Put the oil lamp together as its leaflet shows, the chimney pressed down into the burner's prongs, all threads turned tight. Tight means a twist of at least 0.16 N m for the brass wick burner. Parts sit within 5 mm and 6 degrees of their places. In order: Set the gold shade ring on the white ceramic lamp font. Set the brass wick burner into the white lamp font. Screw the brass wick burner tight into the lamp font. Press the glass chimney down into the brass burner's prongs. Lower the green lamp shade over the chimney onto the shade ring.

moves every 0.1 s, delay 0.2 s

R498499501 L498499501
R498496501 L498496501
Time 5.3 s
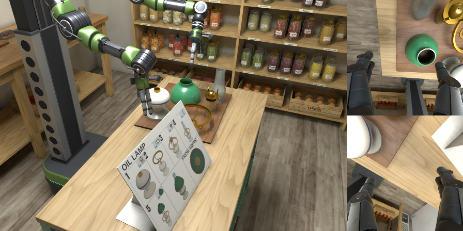C535 R470673523501600500534499406126t500425646i512574647m488574647e402596548 L534662623504600498462500408126t500575645i512426647m488426647e456590664

R498490501e503487498 L498489501e503487499
R499482501e504479498 L498482501e504479499
R499479501e504473498 L498479501e504473499
R498483501e504478498 L498483501e504477498
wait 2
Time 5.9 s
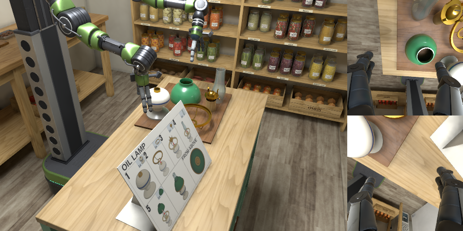C535 R470669523501600500534500406126t500425646i512574647m488574647e402592548 L534658623504600498462500408126t500575645i512426647m488426647e456586664

hold
hold
B501501502
B504507511
L498499501 B509515524
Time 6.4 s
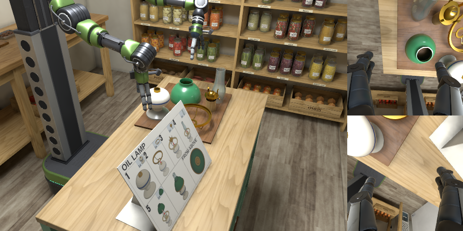C535 R470667523501600500534500406126t500425646i512574647m488574647e402589548 L534656623504600499462500408126t500575645i512426647m488426647e456583664

B513523537
B517531549
B521538559
B524543567
B525546572
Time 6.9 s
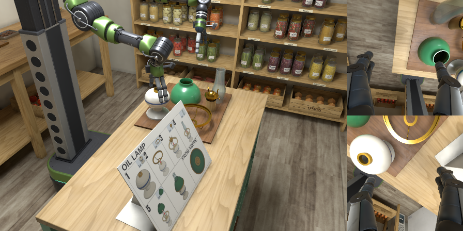C535 R489667542501600500543500410126t500425646i512574647m488574647e420589561 L542655647504600499471501404126t500575645i512426647m488426647e462582681

B525549576
B525549577
B524548576
B523545571
B522541565
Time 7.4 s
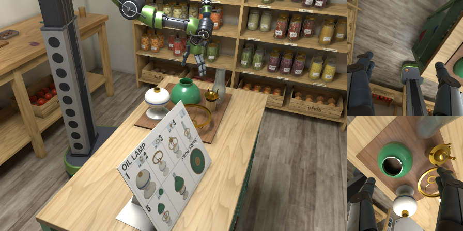C535 R531667603500600500566500425126t500425646i512574647m488574647e458589602 L554656719504600500498500400126t500575645i512426647m488426647e466583729

B519535556
B516528545
B512520533
B507512520
hold
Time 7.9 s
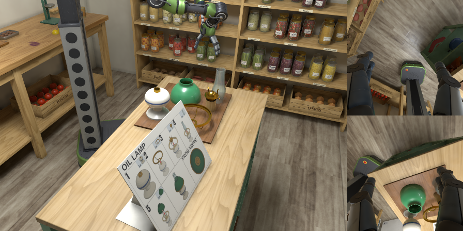C535 R552667662500600499581499441126t500425646i512574647m488574647e481589644 L548656780504600500520499402126t500575645i512426647m488426647e460583769

hold
hold
hold
hold
hold
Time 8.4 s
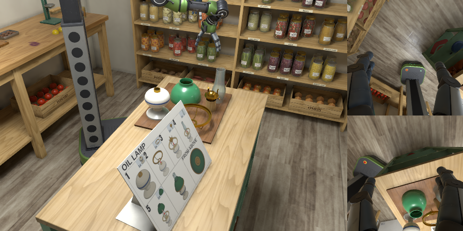C535 R553666669501600500583500444126t500425646i512574647m488574647e483589650 L546655787504600501524500403126t500575645i512426647m488426647e459583775

hold
hold
hold
hold
hold
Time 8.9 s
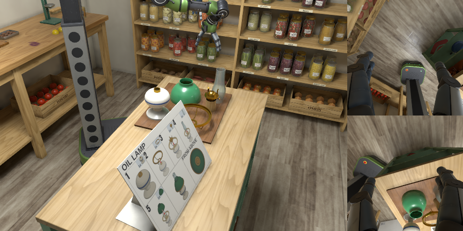C535 R553666670501600500583499444126t500425646i512574647m488574647e484589650 L546656789504600501524500403126t500575645i512426647m488426647e459583775

hold
hold
R497502490499502499500t500506500i500494500m500494500
R496505477498503498500t500512500i500488500m500488500
R493510457497506497500i500489500m500489500
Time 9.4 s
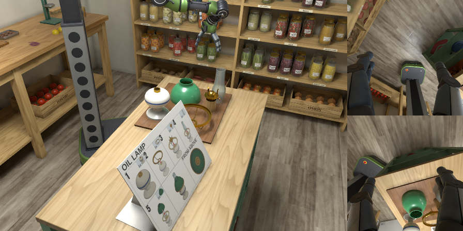C535 R553667670501600500583500444126t500425646i512574647m488574647e484589650 L546656788504600501524500403126t500575645i512426647m488426647e459583775

R492512442496508496500t500511499i500490499m500490499
R489514431495509495500t500511500i500489500m500489500
R487514425495509493500t500511500i500489500m500489500
R483512423494509492500t500512500i500488500m500488500
R480510422493509492500t500511500i500489500m500489500
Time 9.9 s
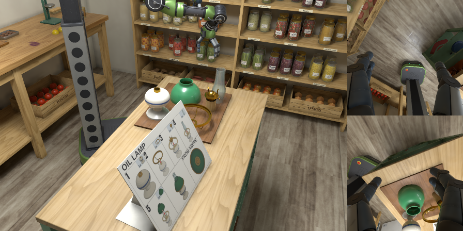C535 R551671652505600496578494437099t500441646i512558647m488558647e477595643 L546656788504600501524500403126t500575645i512426647m488426647e459583775

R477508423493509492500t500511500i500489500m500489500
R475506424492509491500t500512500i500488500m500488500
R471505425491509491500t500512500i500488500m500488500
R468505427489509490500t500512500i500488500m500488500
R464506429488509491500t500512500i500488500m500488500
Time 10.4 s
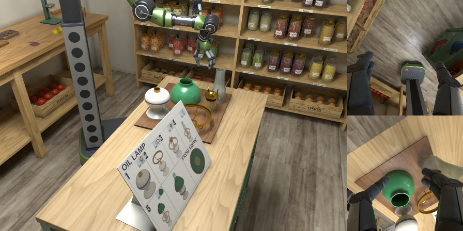C535 R544675619515598486567479429066t500458646i512541647m488541647e464604633 L546656788504600501524500403126t500575645i512426647m488426647e459583775

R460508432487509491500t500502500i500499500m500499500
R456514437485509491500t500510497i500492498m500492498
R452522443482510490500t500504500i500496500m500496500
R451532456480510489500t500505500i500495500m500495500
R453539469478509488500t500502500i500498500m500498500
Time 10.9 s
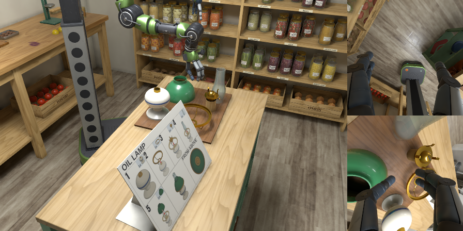C535 R530679589525591468554459426041t500471645i512529647m488529647e447611629 L546656788504600501524500403126t500575645i512426647m488426647e459583775

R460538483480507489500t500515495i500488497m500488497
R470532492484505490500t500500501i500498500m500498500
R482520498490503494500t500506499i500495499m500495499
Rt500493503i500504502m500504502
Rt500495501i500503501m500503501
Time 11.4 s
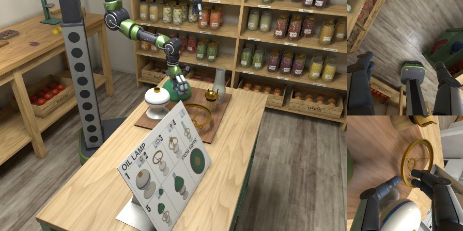C535 R512693575533574441537433435018t500483643i512519645m488519645e428616637 L546656788504600501524500403126t500575645i512426647m488426647e459582775

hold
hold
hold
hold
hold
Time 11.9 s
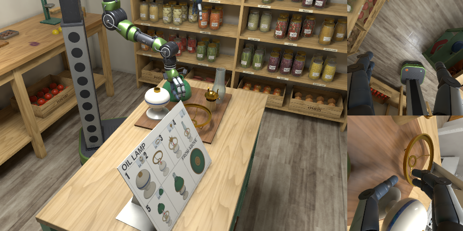C535 R511695575534571438534429438029t500476645i512522647m488522647e425617638 L546656788504600501524500403126t500575645i512426647m488426647e459582775

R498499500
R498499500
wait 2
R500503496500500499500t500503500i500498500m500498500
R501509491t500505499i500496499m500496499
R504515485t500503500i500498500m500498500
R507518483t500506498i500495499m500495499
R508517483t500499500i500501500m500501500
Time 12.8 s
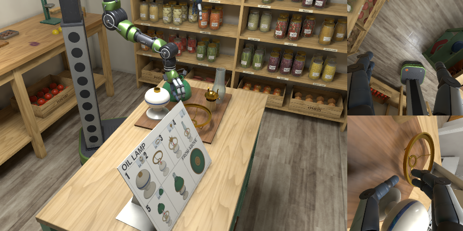C535 R511697573534571438534429438024t500479645i512520646m488520646e426617638 L546656788504600501524500403126t500575645i512426647m488426647e459582775

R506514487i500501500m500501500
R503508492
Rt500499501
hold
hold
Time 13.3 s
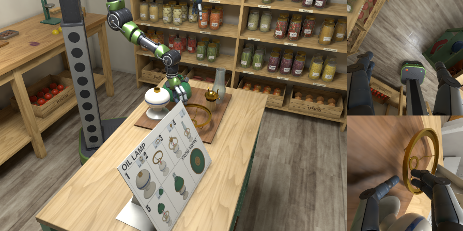C535 R514703567534571438534429438024t500479645i512520646m488520646e433615633 L546656788504600501524500403126t500575645i512426647m488426647e459582775

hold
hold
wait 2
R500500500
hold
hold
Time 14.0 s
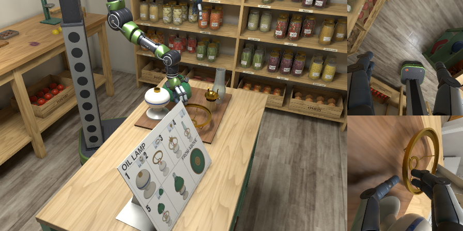C535 R514703567534571438534429438024t500479646i512520646m488520646e434615632 L546656788504600501524500403126t500575645i512426647m488426647e459582775

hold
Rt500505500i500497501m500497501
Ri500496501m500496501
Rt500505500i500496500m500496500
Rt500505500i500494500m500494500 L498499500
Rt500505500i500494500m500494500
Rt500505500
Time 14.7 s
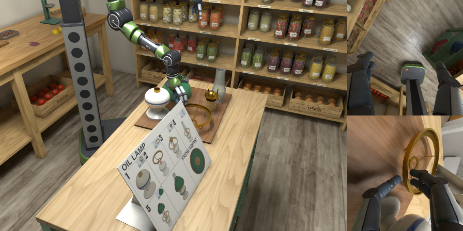C535 R514703567534571438534429438017t500483646i512517647m488517647e434615632 L546656788504600501524500403126t500575645i512426647m488426647e459582775

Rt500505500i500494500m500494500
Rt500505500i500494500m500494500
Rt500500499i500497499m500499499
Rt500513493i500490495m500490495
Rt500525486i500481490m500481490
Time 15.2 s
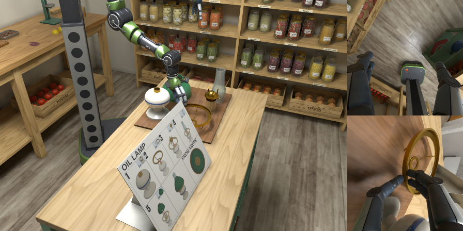C535 R514703567534571438534429438005t500489646i512511648m488511648e434615632 L546656788504600501524500403126t500575645i512426647m488426647e459583775

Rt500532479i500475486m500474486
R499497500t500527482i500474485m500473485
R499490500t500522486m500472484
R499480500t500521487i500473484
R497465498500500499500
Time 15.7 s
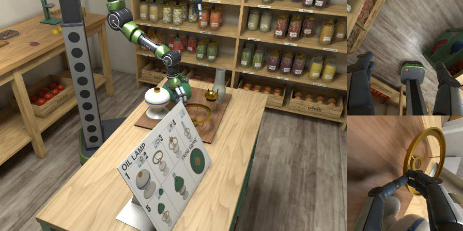C535 R514703567534571438534429438000t500497641i512509647m488510647e434615632 L546656788504600501524500403126t500575645i512426647m488426647e459583775

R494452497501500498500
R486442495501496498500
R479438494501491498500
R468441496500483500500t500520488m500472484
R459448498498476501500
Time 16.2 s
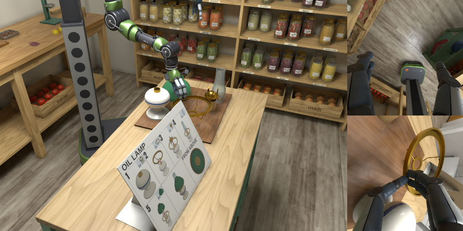C535 R512689566536571439533430437000t500497641i512509647m488510647e428616635 L546656788504600501524500403126t500575645i512426647m488426647e459583775

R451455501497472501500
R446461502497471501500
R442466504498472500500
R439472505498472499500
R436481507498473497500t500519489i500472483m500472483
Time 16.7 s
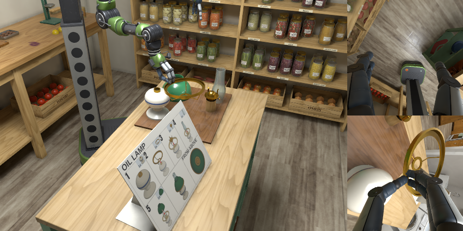C535 R496668565553571453552429452000t500497641i512509647m488510647e415617645 L546656788504600501524500403126t500575645i512426647m488426647e459583775

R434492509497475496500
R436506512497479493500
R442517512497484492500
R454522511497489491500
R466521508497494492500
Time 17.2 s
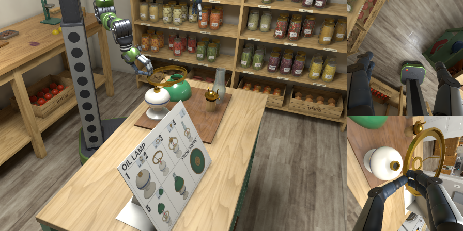C535 R470661569570567475563426476000t500497641i512509646m488510646e411616659 L546656788504600501524500403126t500575645i512426647m488426647e459582775

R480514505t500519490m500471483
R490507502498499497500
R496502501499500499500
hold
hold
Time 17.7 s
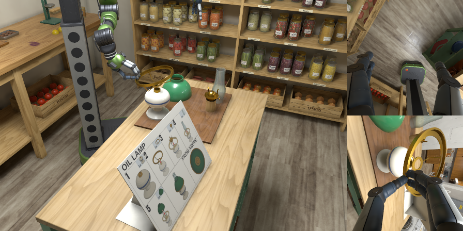C535 R457668572579559481557419485000t500496642i512509646m488509646e415614666 L546656788504600501524500403126t500575645i512426647m488426647e459582776

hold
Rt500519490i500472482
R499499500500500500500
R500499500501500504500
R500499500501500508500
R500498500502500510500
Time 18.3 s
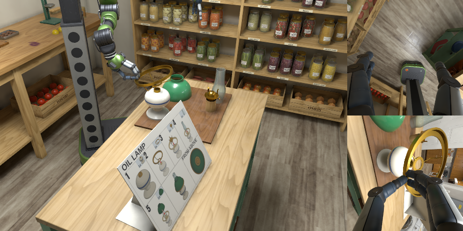C535 R457668572578559480557419485000t500496642i512509646m488509646e415614666 L546656788504600501524500403126t500575645i512426647m488426647e459582775

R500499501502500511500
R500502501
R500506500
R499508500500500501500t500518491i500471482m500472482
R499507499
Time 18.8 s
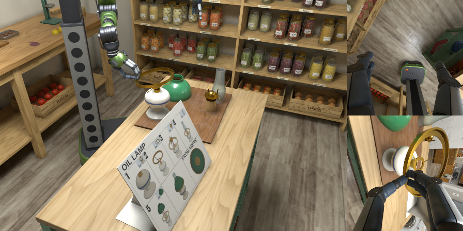C535 R457668573570569482567428483000t500496642i512509646m488509646e413615664 L546656788504600501524500403126t500575645i512426647m488426647e459582775

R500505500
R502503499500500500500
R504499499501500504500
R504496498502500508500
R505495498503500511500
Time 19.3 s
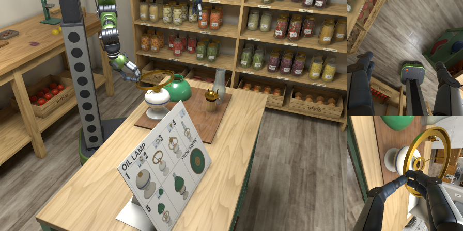C535 R457671573569570482568428483000t500495642i512508646m488509646e412615664 L546656788504600501524500403126t500575645i512426647m488426647e459582775

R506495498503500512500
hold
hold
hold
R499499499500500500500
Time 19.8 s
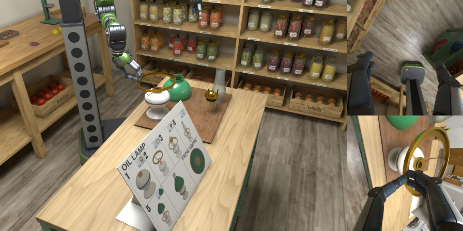C535 R459669572559579484577439481000t500495642i512508646m488509646e411616659 L546656788504600501524500403126t500575645i512426647m488426647e459582776

hold
Ri500471481m500471482
R499500500t500509496i500484492m500484492
R499501500t500501500i500500501m500499500
Rt500499500i500501500m500501500
R499501500t500497500i500502499m500503499
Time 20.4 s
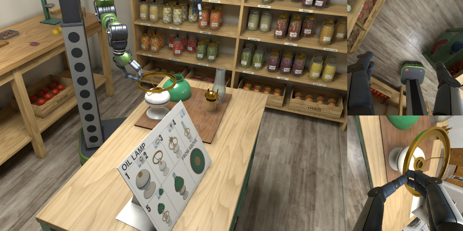C535 R459669572558580484578440481000t500495643i512508646m488509646e411616658 L546656788504600501524500403126t500575645i512426647m488426647e459582776

Rt500496500i500503499m500503499
Rt500490501i500508499m500507499
R496496501t500478502i500518499m500516500
R491488502t500473502i500523500m500522500
R491478502499496501500t500471501i500526500m500526500
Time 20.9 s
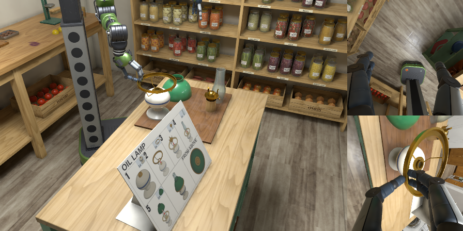C535 R460670572558580484578440481007t500490643i512513647m488514646e411616658 L546656788504600501524500403126t500575645i512426647m488426647e459582776

R496467501496488501500t500475501i500524500m500525500
R510461499493477502500i500517500
R527458495489465502500t500491500
R544464493487457501500
R556474492486453500500
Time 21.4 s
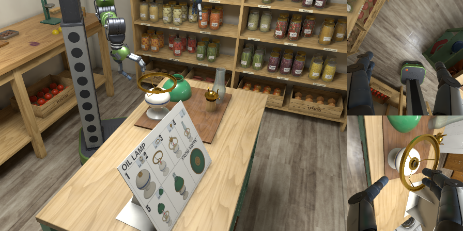C535 R458660573559580488580440492077t500453646i512546647m488546647e411616658 L546656788504600501524500403126t500575645i512426647m488426647e459582775

R564485492486452499500
R568493493486453499500
R571500494485454500500
R572505496484455501500
R573510497483456503500
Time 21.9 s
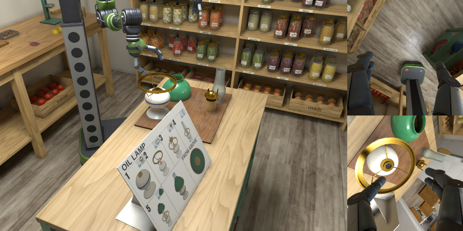C535 R481650570558581512565446553083t500449645i512550647m488550646e416617644 L546656788504600501524500403126t500575645i512426647m488426647e459582775

R573516499483457504500
R572523501483459506500
R570529503484461507500
R568535505484462508500
R566538506483463509500
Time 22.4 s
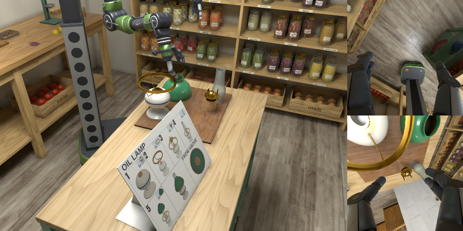C535 R512655569541588525518465592083t500449645i512550647m488550646e430615630 L546656788504600501524500403126t500575645i512426647m488426647e459582775

R563540508482463510500
R559539510481464509500
R551535510483467508500
R540528510485473505500
R526518507490481503500
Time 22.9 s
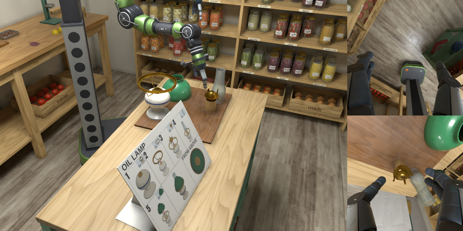C535 R540671572515597518468488594083t500449645i512550647m488550646e451608623 L546656788504600501524500403126t500575645i512426647m488426647e459583775

R512510504494490501500
hold
R499500501
hold
hold
